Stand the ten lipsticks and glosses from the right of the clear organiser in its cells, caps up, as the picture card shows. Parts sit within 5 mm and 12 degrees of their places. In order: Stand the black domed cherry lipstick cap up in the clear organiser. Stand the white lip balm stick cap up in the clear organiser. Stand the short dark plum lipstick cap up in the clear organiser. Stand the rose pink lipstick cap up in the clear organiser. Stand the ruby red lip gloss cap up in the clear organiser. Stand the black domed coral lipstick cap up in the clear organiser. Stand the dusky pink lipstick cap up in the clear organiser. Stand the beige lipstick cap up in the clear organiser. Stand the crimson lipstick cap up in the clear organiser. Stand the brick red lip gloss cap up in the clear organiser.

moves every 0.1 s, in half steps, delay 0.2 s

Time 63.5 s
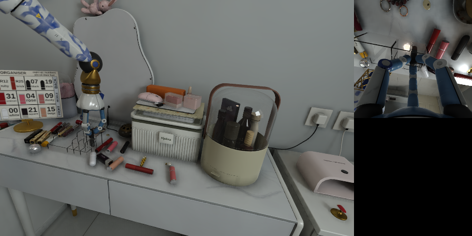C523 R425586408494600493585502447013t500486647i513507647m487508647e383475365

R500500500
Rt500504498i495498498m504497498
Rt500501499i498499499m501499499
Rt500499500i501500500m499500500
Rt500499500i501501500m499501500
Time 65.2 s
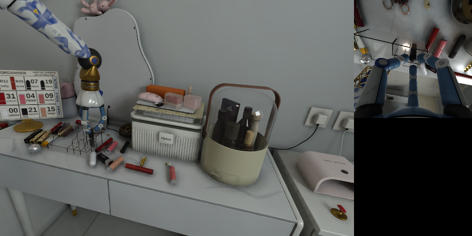C523 R426581406495600494589501454020t500482647i516509647m484509647e382471361

R531516433508428500500t500498500i502501500m499500500
R531528433507428499500t500493500i507503500m494503500
R528534442506436497500t500489500i510505500m490505500
R520530457503452497500
R512520472501468499500
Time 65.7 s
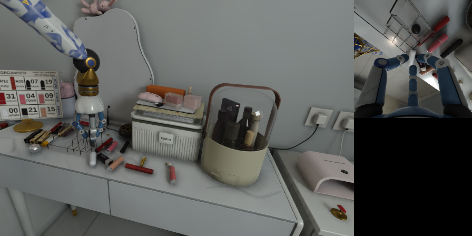C523 R434584390499600499599502513027t500478647i518511647m482511647e390468349

R505508487
R502502496500496500500
hold
Ri500500499
R500500500
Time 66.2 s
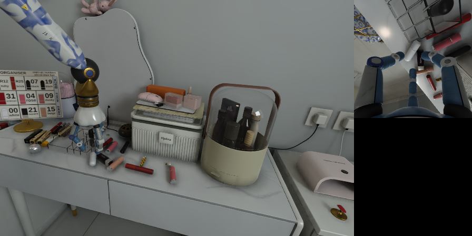C523 R437588385500600500594500533042t500471647i525514647m474515647e392468347

R500506500
R501514499
R503526500500502500500
R504534502
R503536500
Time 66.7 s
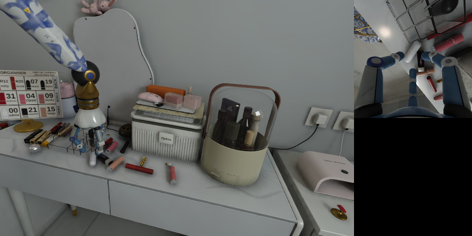C523 R437591385499600500595500533042t500471647i525514646m474515647e394470348

R501534499
R501530499
R500522500
R500516500
R500510500
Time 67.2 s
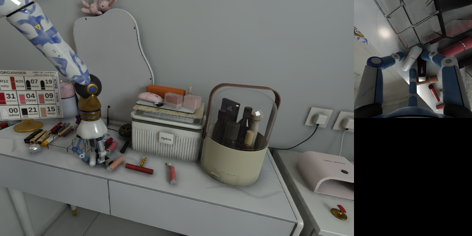C523 R437600385500600500595500532042t500471647i525514646m474514647e397475351

hold
Ri500501501m500501500
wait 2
Ri501501501
R500506500
R500504500
R500502500
R500500500
Rt500503500i499500501m502500501
